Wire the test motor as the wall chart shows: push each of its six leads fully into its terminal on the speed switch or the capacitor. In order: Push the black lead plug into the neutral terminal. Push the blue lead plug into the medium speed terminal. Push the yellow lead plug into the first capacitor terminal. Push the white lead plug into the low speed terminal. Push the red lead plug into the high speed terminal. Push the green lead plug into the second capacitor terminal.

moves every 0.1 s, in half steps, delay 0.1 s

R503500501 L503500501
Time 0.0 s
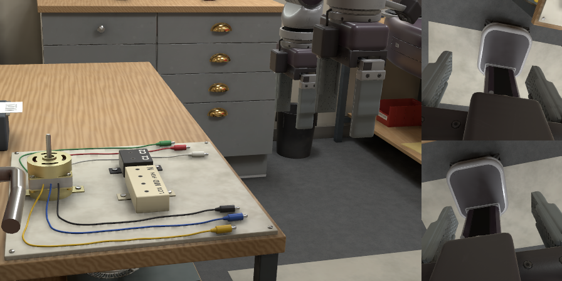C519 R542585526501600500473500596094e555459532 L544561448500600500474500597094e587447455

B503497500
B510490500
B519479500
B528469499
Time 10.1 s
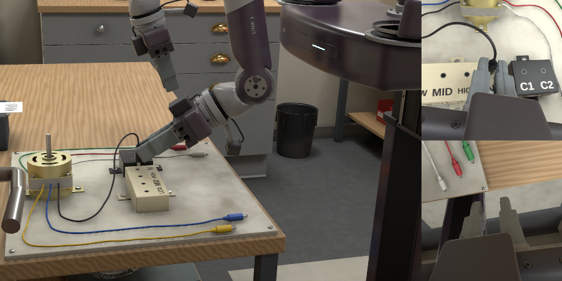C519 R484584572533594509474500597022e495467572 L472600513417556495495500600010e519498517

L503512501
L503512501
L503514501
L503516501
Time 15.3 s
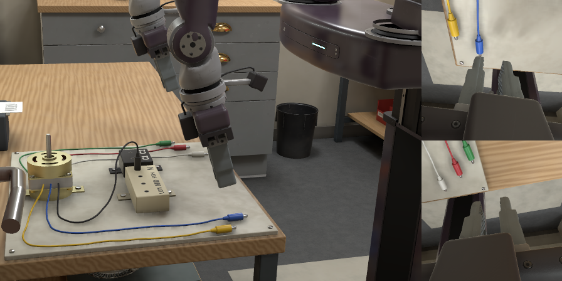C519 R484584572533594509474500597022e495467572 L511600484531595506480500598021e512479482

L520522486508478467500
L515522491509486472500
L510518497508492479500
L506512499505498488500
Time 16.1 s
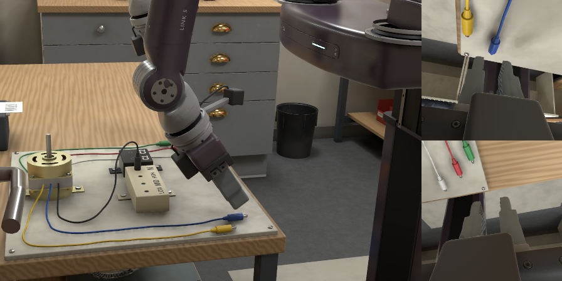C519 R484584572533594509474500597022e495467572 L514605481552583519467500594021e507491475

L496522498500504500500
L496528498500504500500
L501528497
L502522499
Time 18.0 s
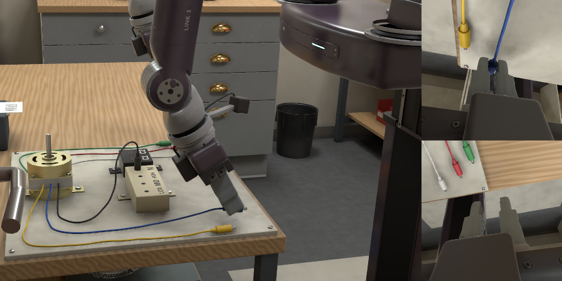C519 R484584572533594509474500597022e495467572 L512606481542590511473500596010e510484478

L482456506493516532500
L478460506495518531500
L475464508495518531500
L472466512494516534500
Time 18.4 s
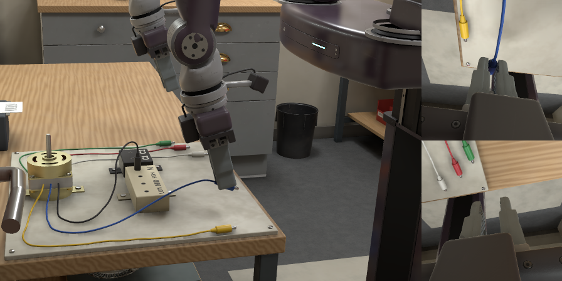C519 R484584572533594509474500597022e495467572 L508597482520598503485500599010e517472483

L469468514495512535500
L465474516496508537500
L464478517496508537500
L465482519498508536500
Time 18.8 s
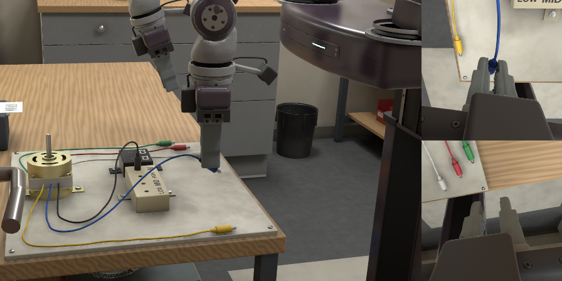C519 R484584572533594509474500597022e495467572 L501591485495600500493500600010e523465487

L463486520498508536500
L463492524499506538500
L464498526500506539500
L464504526500504539500
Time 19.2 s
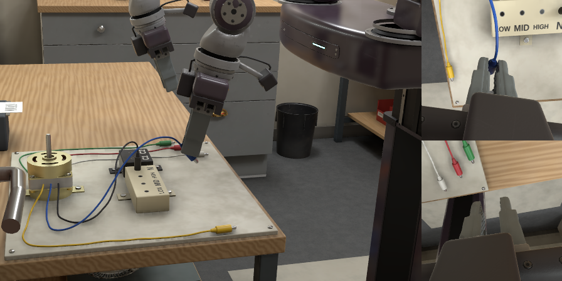C519 R484584572533594509474500597022e495467572 L492588489469595499498500600010e524465491

L465508523500502539500
L467512522499498538500
L468516521499494538500
L469520518499492538500
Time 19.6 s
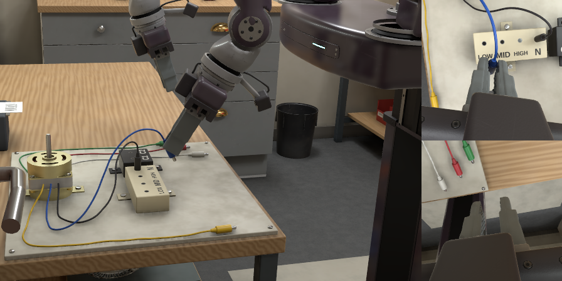C519 R484584572533594509474500597022e495467572 L485590494445583499498500600010e521474496

Re493510497 L472524516499490538500e452582533
L475528513499490538500
L476530510498492536500
L482526506497496530500
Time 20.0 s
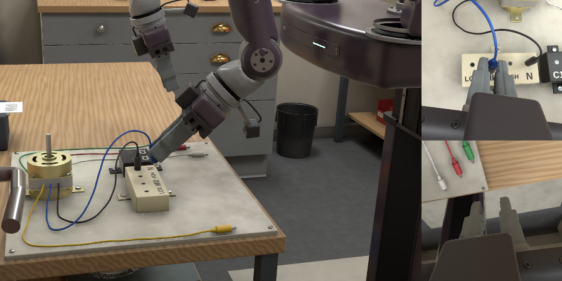C519 R484584572533594509474500597022e495467572 L478594497425566494492500600010e514490503

L492520502499498522500
hold
L501506502500500504500
hold
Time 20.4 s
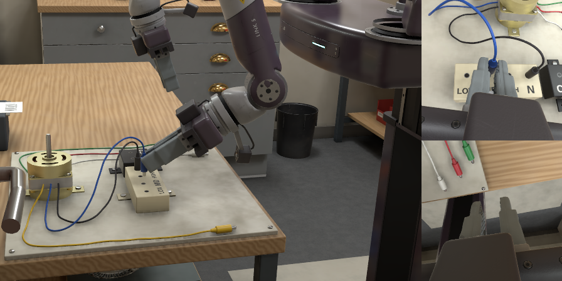C519 R484584572533594509474500597022e495467572 L476597497418556492490500600010e514498505

hold
L503508501
L503516501
L503518501
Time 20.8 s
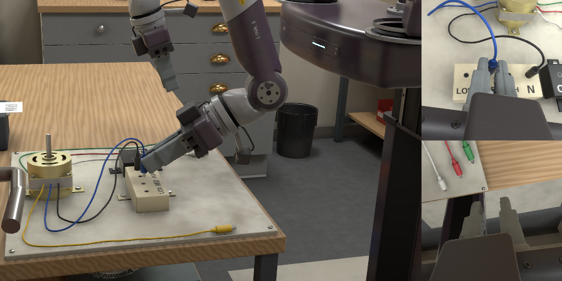C519 R484584572533594509474500597022e495467572 L476599497417556492490500600010e513499505

L503514501
L501512502
L503512501
L504514502
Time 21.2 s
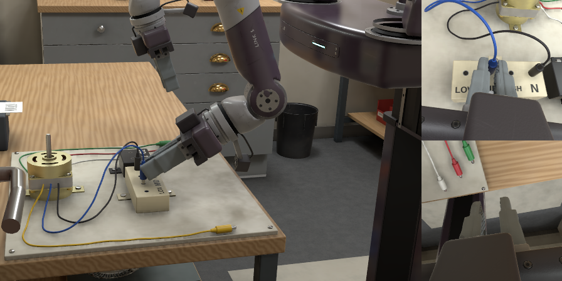C519 R484584572533594509474500597022e495467572 L476601497417555492490500600010e513502506

L504516502
L504518502
L504520502
hold
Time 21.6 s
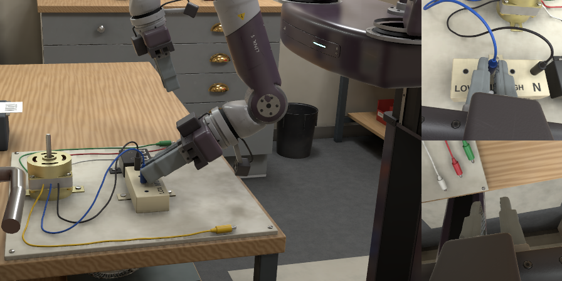C519 R484584572533594509474500597022e495467572 L476603497416554492490500600010e513504506

L504512502
L504512502501500495500
hold
hold
L504504502
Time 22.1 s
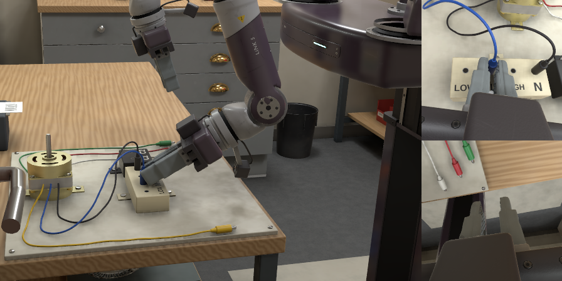C519 R484584572533594509474500597022e495467572 L476603497416554491490500599010e513504506

L504498502
hold
hold
hold
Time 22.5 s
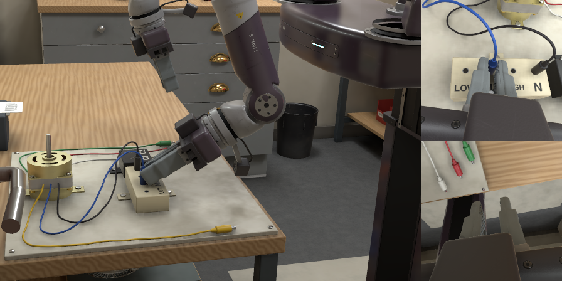C519 R484584572533594509474500597022e495467572 L476603497418556492490500599010e513503506

L504496502
hold
L503500501
hold
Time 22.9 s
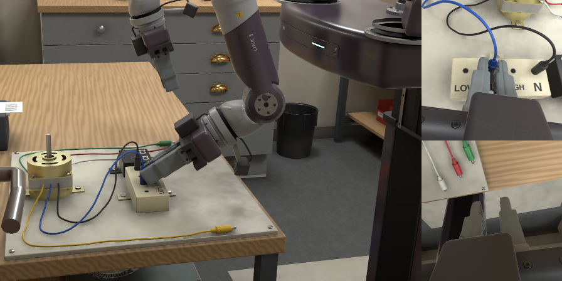C519 R484584572533594509474500597022e495467572 L476603497418556492490500599010e513503506

hold
hold
L503500501500500500511
hold
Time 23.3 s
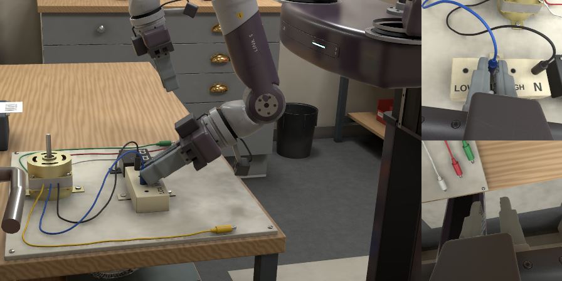C519 R484584572533594509474500597022e495467572 L476603497418556492490500599010e513503506

hold
hold
hold
L513496502500500493500
L523492503502502485500
